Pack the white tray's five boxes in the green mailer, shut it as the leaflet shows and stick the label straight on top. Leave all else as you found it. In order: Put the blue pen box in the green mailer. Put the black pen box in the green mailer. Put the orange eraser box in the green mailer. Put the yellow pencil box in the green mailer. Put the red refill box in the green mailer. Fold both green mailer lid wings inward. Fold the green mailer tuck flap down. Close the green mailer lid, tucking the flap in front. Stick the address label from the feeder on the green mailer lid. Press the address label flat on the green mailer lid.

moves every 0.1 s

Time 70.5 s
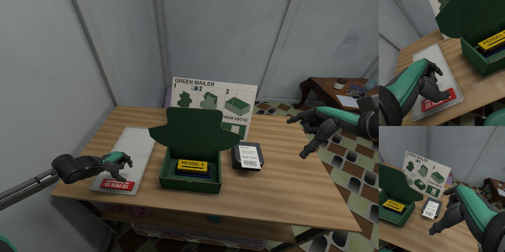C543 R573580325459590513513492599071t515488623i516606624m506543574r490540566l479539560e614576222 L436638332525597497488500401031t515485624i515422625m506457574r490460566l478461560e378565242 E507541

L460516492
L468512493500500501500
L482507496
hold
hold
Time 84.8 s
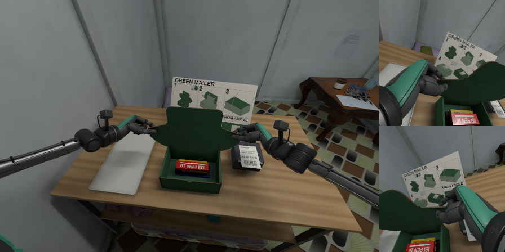C543 R543608353422550537542500591004t515532624i516559626m506544574r490540566l479539560e615571243 L463608363585550515517500401000t515464625i516442626m507456575r490460567l479461560e381559266 E507541

Rt500504500i501495500 Lt500495500i501507499
Rt500504500i500495500 Lt500495500i500503499
R499500499500503500500t500504500i500495500 L503499498500498500500t501496498i501507498m500500499r500500499
R499500498500507500500t500504500 L502499497500494500500t501490496i502513496m500500497r500500497l500500498
R499500496500510500500t500501500 L501500496500490500500t502485493i504520492e508534476
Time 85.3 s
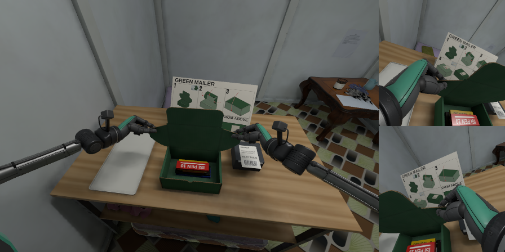C543 R543608353423550540546500589000t515537625i516554626m506544574r490540566l479539560e614573241 L463608363585550518521500402000t515460624i516446626m507456574r490460566l479461559e382564262 E507541

R498501495500514500500t501507498i502491497m500499499r500500499l500500499 L500500496500485500500t502484494m500500497r500500497l500500497e516543471
R498501494500517500500t502513495i503484494m500500497r500500497l501500497 L500499495500482500500t503482493i504518492m500500497r500500497
R498501493500518500500t502517493i503482492 L499500494500480500500m500500497r500500497l501500498
R497501493500519500500m500500497r500500497l501501497 L500499493501480500500m500500497r500500497l501499498
R496501492500519500500t502518494i502483493m500500497r500500497l501500497 L500499492501480500500m500500497r500500497l500499498
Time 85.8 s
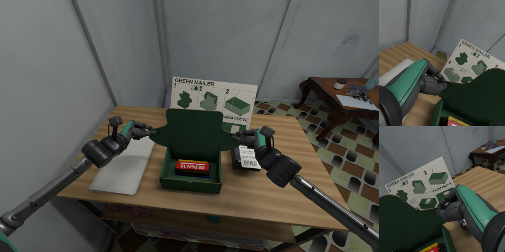C543 R542608351438550561570500571000t516538624i520551626m506544571r490540563l479539557e604587235 L463608361575550543549500413000t514461624i516448626m507456569r490460561l479460555e395588246 E507541

R495500490500519500500t501517494m500500497r500500497e475523495 L501499490500481500500
R493501488500518500500t502517494m500500497r500500497l500500498 L504499487500481500500i503518493m500500497r500499497l500500498
R490502487500517500500 L506499486501482500500
R489501488500514500500m500500497r500501497l500501498 L507499487501485500500m500500497l500499498
R488501491500511499500 L509500488500489500500
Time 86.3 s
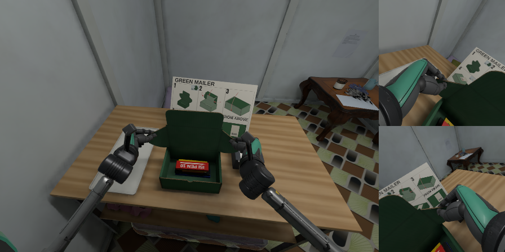C543 R539608345460550577589500546000t514539624i516552626m506544567r490540559l479540553e590598233 L464608355558550564574500433000t515460624i520448626m507456565r491459557l479459553e418602233 E507541

R486501493500508499500 L511500489500491500500i500519492m500499498r499499499l500499498
R483501493500508500500m500500497r500501498l500501499 L514500490500492500500e525506491
R478501492500509500500 L521499489501491500500e522505497
R473501494500509500500 L527499489501491500500t505483494r500498499e520504502
R471502498499508500500m500501499r499501499l500501499 L529500492500492500500e518504508
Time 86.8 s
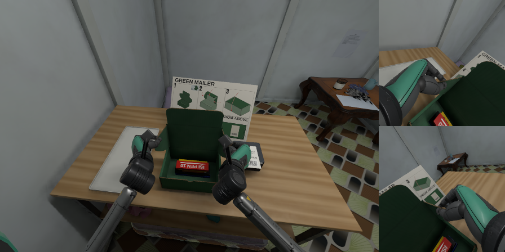C543 R531608342475550583596499530000t516539624i516552626m506544563r491541557l479541552e576604235 L471608349545550574585500448000t514460624i517447626m507455563r490458556l478458551e431606229 E507541

R474502502499506500500 L526500497500494500500e514504512
R484501502 L517500499500497500500e507502509
hold
hold
R495502500500498501500t498517493r500501500
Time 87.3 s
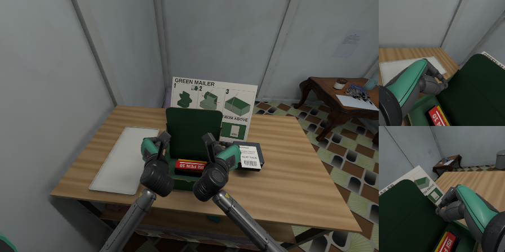C543 R526608342481550584597499523000t518538625i516552626m506545563r490542556l478542551e568605238 L477608348539551577589501455000t517461625i516447626m507455563r490457556l478458551e435607231 E507541

hold
hold
R495508491 L504505492t501481492i503519492e489498497
R494514483 L503511483e484497489
R494518479t497517493i504481492 L502515479e486496483
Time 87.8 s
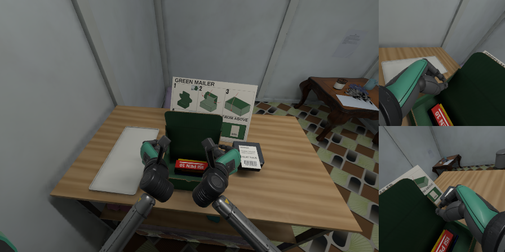C543 R525610339481549585597499522000t518538625i516552626m506545563r490543556l478542551e569605235 L476611345539550577589501455000t517461625i519447626m507455563r490457556l478458551e431606229 E507541

R494521480499498500500 L503516480e489495482
R494523483 L503518482
R495525485 L502521484
R496527486 L501523486
R498528488e507499491 L501523488
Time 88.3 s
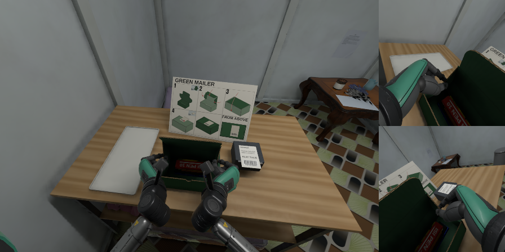C543 R524619330481549585597499522000t517537625i517551625m506545563r490543556l478542551e571606228 L475621336539550577589501455000t517462625i520447626m507455563r490457556l478458551e428603221 E507541

R500528490e508499494 L500524491
R501525493 L499521493
R500517497t498518493i503484493 L500514496
Lt503480492
hold
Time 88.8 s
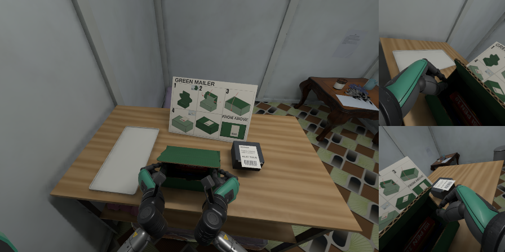C543 R525628326480549585597500523000t516537625i517550625m506545563r490543556l478542551e573605225 L474628333539550577589500454000t516462625i521448626m507455563r490457556l478458551e426602217 E507541

R499504501
Rt498514495i501488495 Lt503485495i499515494
Rt499505499i500496499 Lt501495498i499505498
Rt500499500i500501500 Lt500501500i500499500
Rt500498500 Lt500501500
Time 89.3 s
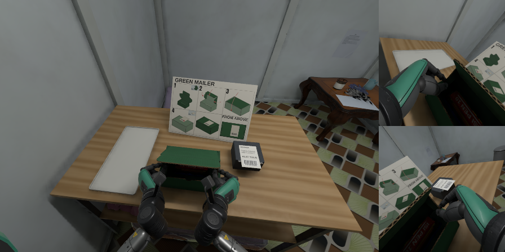C543 R525628326480549585597500523000t516536625i517552626m506545563r490543556l478542551e573605225 L474629332540550577589500454000t516463625i520446626m507455563r490457556l478458551e426602217 E507541

R498503501t500498500i501502500 Lt500502500i501499500
Rt500499499i500505500 Lt500502500i501499500
Rt499496499i499511500m500499502r500499501l500499501 Lt500505499i500494499m500501502r500501501l500501501
Rt499491499i498518499m500499506r500499504 Lt499509499i498488498m500501505r500501502
Rt498493500i497519497m500498507l501498505 Lt499506500i496488498m500502507r500502506l500501504
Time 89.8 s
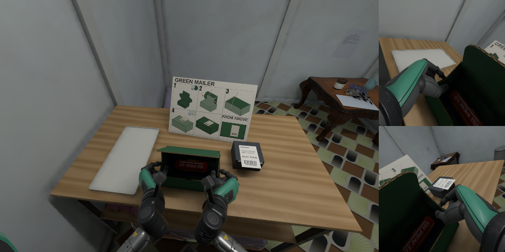C543 R524629326480550584597500524003t516532624i517556626m506544564r490542557l478541551e573605225 L474628332540550576588500453004t516467625i521441626m507456564r490457556l478459551e425602217 E507541

Rt499498500m500500504r500499507l500499503 Li493491497m500501507r500501504l500501504
R500499498i499501500m500500502l500499503 L500499497i495497499m500500506r500501507l501501506
R499493488i501495501m500500505r500499505l500499504 L498492487i498502501r500501505
R497487477t500502500i501502501l501499505 L497486476t499506500i500498502r500502503l501501504e489490483
R498486476498497499500i500499501 L496486475501500505500t500512500i501492501m499500501r500500502l500500502e489490484
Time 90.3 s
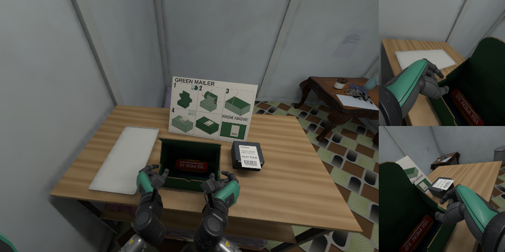C543 R523626321479550584597500524012t515528624i515568625m507543573r490540565l478539558e574605221 L474626327541551576588500453014t515473625i515431625m507457573r490460565l479461558e423599213 E507541

R500488482494493498500i500497500 L495489482502501511500t499516500i500486500r500500501e492493490
R503493492489488496500i500496500 L492493495501502519500t500518500i500483500m500500501e492497500
R507497501486484495500i500495500 L486495507500503525500t500518500i500483500m500500501
R512498507484480494500t500503499i500497499l500500499 L480495520497506528500t500519500i500483500
R515497510483476494500t499500500i500499500l500501500e539481516 L477494529493508530500t500518498i500485499
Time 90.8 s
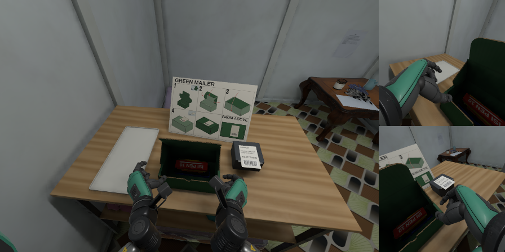C543 R526624317466568565588500547009t515530624i515565625m507543574r490540566l479539560e585600221 L467622326524562574579532448053t515500625i515406626m506457574r490460566l478461559e417598215 E507541

R517494514484474494500t500502500i500498500e543475522 L478491539490510529500t500513498i500488498
R519491517486473495500t501507498i501492498m500500498r500500498l500500498e542471524 L483488546488513526500
R519485521488472496500t500499500i500500501m500501500r500500501l501500500e540466524 L492484551487518523500e480498556
R517478523491471497500i500501501r500500501e536464525 L501482552487522520500e479492563
R513469523494470499500i499504501r500500501l500500501 L510480550487524517500e483487564
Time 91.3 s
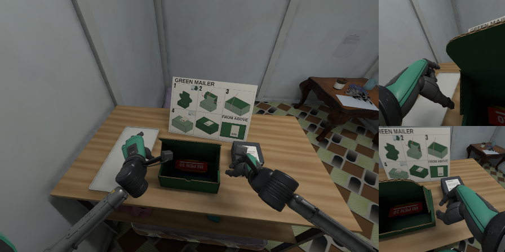C543 R535618324451583524555508583007t515531624i516563625m507544573r490540566l479539559e607585233 L460616351508583555541548422072t515512623i515395624m506457574r490460566l478461559e408598241 E507541

R509463522496470501500t500498501 L518482546487527514500e488482563
R504456520499470503500 L525483540488529511500e491478559
R499453517501469505500 L529485534489530509500
R493453513502470506500 L531489527490531508500
R488453509504471508500 L532493522491531506500
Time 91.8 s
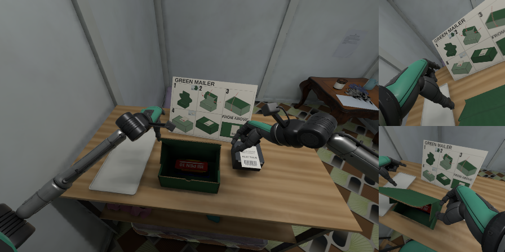C543 R535596333442581492503511599010t515529624i515564625m507544574r490540566l478539559e615570245 L473609370510595531485532407072t515512623i515394624m506457574r490460566l478461559e406587272 E507541

R482458504506471510500 L532498517492531506500
R478463500507471510500 L532501512493532505500
R473472496507471511500 L530505506494532505500
R469480493507472511500 L528509503494532505500
R466490490507473511500 L527513499495532505500
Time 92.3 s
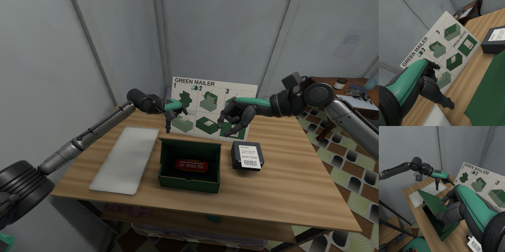C543 R524579332439574471455497589010t515529624i515564625m507544574r490540566l478539559e607572258 L487609375511598514437517424072t515512623i515394624m506457574r490460566l478461559e413577289 E507541

R463498488507473511500 L525516496495532505500
R461505487506473511500 L523519493495532505500
R461509488506474510500 L521520491496532506500
R465512489505478508500 L518521489497531506500
R470512491505482507500 L515521488497529506500
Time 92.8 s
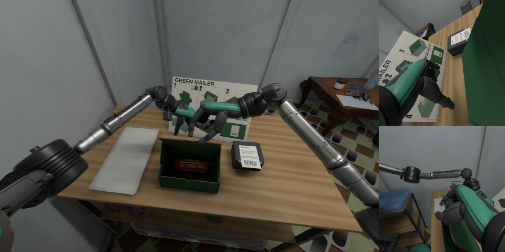C543 R504580325445567450421476556010t515529624i515564625m507544574r490540566l478539559e590580269 L499619372504600500404504472072t515512623i515394624m506457574r490460566l478461559e429573299 E507541

R477510493503486505500 L512520488497525505500
R484508495502491503500 L509516490498521504500
R492504497501495502500 L506512492499515503500
L504508494499510502500
L502504497499505502500
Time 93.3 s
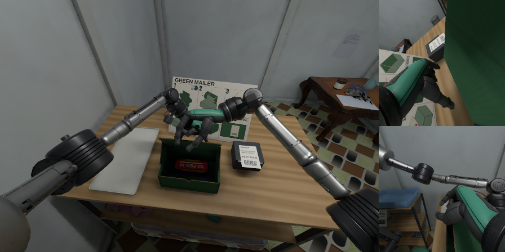C543 R495584322451566443413469539010t515529624i515564625m507544574r490540566l478539559e582582273 L504628366495600496401496512072t515512623i515394624m506457574r490460566l478461559e442570303 E507541

L501501499500502501500
L500500500
hold
R500501501 L499502500499499500500
R501506506 L499510498496499500500
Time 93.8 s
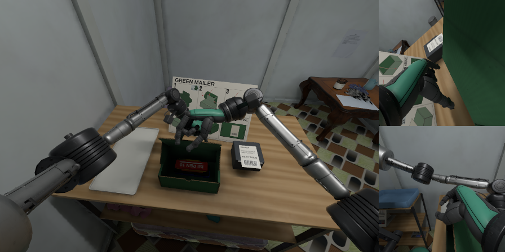C543 R496584322451566443413469539010t515529624i515564625m507544574r490540566l478539559e582582273 L504629366494600495401495513072t515512623i515394624m506457574r490460566l478461559e444569303 E507541

R501510510 L498519495494499501500
R500512504506500499500 L498521493493500501500
R499512494513500498500 L498517493494500501500
R499513487518501498500 L499508495
R499514485519501498500
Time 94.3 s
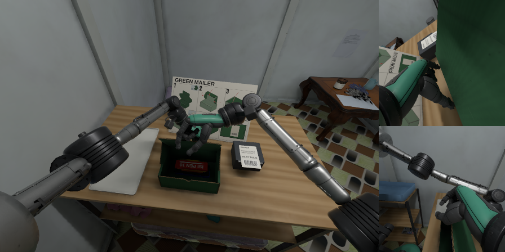C543 R496591322452575455413465534010t515529624i515564625m507544574r490540566l478539559e583584269 L503638363493599485401495513072t515512623i515394624m506457574r490460566l478461559e450569303 E507541

R498515485518500498500
R498517485516500498500
R498518486516500498500
R499519486515500498500
R499520487514500498500
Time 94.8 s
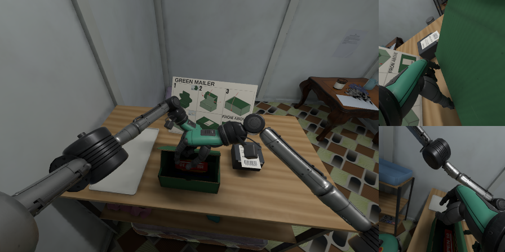C543 R495601316455587480411459522010t515529624i515564625m507544574r490540566l478539559e589588260 L503638363493599485401495513072t515512623i515394624m506457574r490460566l478461559e450569303 E507541

R499521489513500499500
R499522493513500499500m499499501r500500501e508504484
R500524498513500498500
R501525503513501498500 Lt502500500i501500500
R502525508514501498500
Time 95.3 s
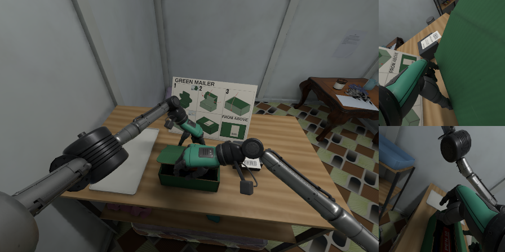C543 R494610313457590501410458511009t515529625i515564625m506544574r490540565l478539559e593590252 L503637363493599486401495513072t511512623i513395623m506457574r490460566l478461559e450568304 E507541

R503526512516501498500 Lt507500501
R503525513516500498500 Lt508500501i505500501
R503521512516500499500 Lt508500501i505499501
R503518512516500499500r500499502 Lt508500500i505499500
R502515509514501499500 Lt508500500
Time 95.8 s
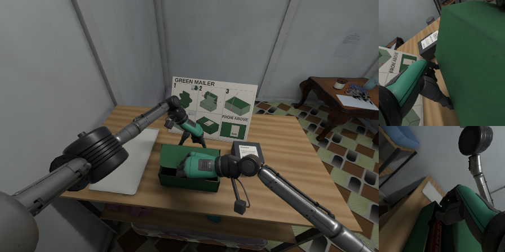C543 R495621318460587529409459499009t515529625i515564625m506543575r490540566l478539559e593593245 L503637363493599486401495513072t513512623i515394624m506457574r490460566l478461559e450568303 E507541

R501510507510501499500
R500505504505500499500m501500499 Lt505499501
Lt504498501
Lt503498501
Li501496499
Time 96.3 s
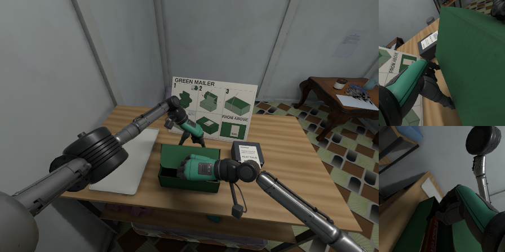C543 R495625321462583540408461494009t515529625i515564625m507543574r490540566l478539559e592594244 L503637363493599485401495513072t517513623i517396625m506457574r490460566l478461559e450569303 E507541

hold
R500496498495500501500 Lt502498501
R500491495490500502500m499500500 Lt502498501i500497499
R499485493484500502500
R499480491480500502500 Lt502498501
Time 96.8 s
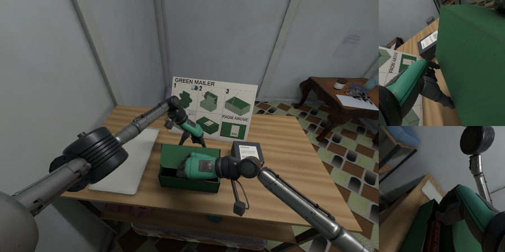C543 R495622318461587529409459499009t515529625i515564625m506543574r490540567l478539559e593593246 L503637363493599485401495513072t516512623i516394624m506457574r490460566l478461559e450569303 E507541

R499474491478499502500r499501500
R499470493478499503500r500501499 Lt501498501
R499467497480500502500 Li500499500
R499466500483500502500t500497500i500503500
R500465504487500502500t500491500i500509500 Lt500499500i499500500
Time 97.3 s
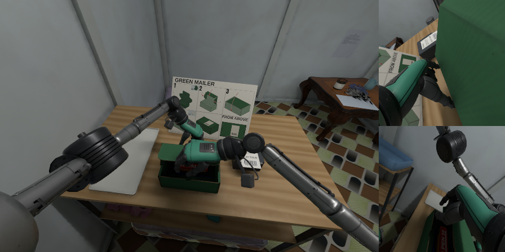C543 R495606315457590497411458514010t515529625i515564625m506543574r490541566l478539559e592589255 L503638363493599485401495513071t516511623i516393623m506457574r490460566l478461559e450569303 E507541

R501468506490502501500t500486500i500514500 Li499500500
R501476507494509499500t500483500i500517500 Lt501500500i499501500
R502484507498516498500t500483500i500517500 Lt500501500
R503488509500523497500t500488500
R503488512501527495500
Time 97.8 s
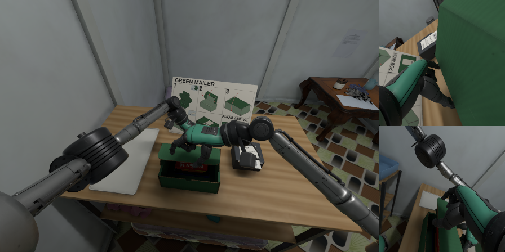C543 R496594319457590498416461538043t515507625i515587625m506543574r490541566l478539559e594586257 L503638363493599485401495513071t516512623i515395624m506457574r490460566l478461559e450569303 E507541

R503488514501529495500
R503489516501531495500 L500500500
R503490517501531495500e483512501 Lt500501500
R503491518501531495500
R503493519501531495500
